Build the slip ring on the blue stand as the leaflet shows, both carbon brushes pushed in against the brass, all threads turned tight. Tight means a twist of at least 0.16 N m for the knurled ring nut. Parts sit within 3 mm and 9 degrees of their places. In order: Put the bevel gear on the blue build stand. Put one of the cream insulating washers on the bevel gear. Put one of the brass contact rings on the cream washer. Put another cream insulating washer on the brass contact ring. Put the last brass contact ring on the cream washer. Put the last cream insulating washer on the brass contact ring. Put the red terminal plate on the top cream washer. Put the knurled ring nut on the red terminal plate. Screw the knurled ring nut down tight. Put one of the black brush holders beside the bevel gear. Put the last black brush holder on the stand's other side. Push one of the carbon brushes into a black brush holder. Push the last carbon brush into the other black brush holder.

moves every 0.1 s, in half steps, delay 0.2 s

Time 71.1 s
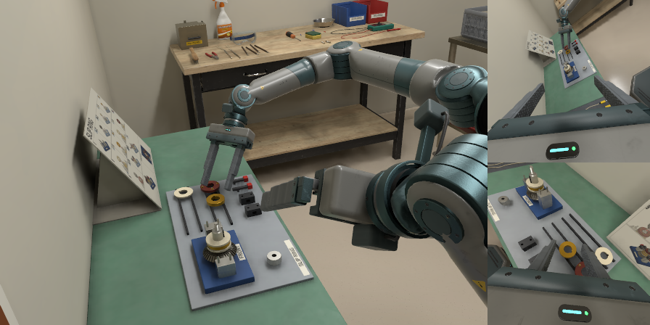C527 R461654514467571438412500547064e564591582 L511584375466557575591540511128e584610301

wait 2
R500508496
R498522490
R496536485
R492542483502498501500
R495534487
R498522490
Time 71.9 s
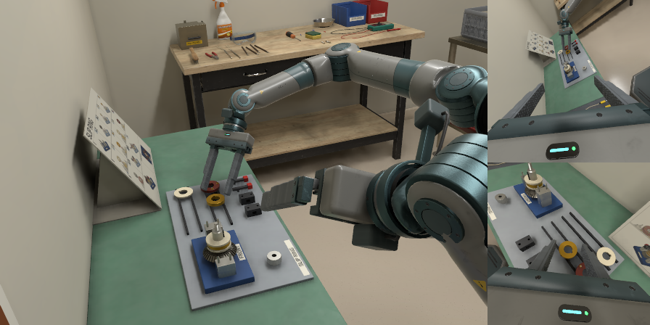C527 R460658512467571438412500547064e562593581 L511584375466557575591540511128e584610301

R501510494500500500500
hold
hold
R503498499500500500489
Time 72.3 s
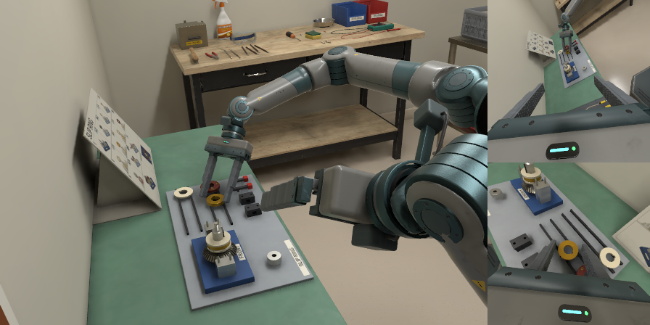C527 R459662511467571438411500546064e560595580 L511584375466557575591540511128e584610301

hold
hold
hold
R503496499500500500489
hold
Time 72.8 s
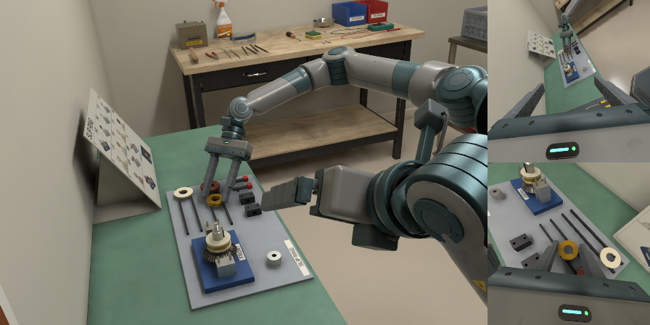C527 R459663511468571438411500546053e560595580 L511584375466557575591540511128e584610301

hold
hold
R503476488500510500500
R502456477500518500500
R502436461502530501500
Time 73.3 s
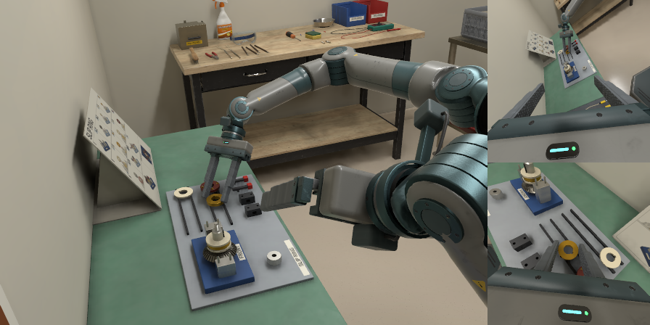C527 R459663511468571438411500546051e560595580 L511584375466557575591540511128e584610301

R503428451500540500500
R504424443499546502500
R505424441497548501500
R504422438497548501500
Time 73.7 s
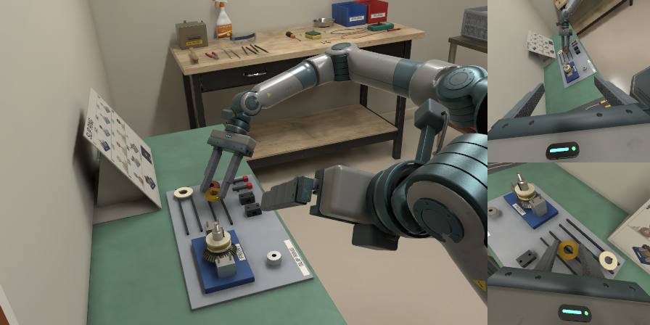C527 R459654505457572445421500561051e562592581 L511584375466557575591540511128e584610301

R502422437497550501500
R503426435499552502500
R506438430499560502500
R506448424499568502500e398538429
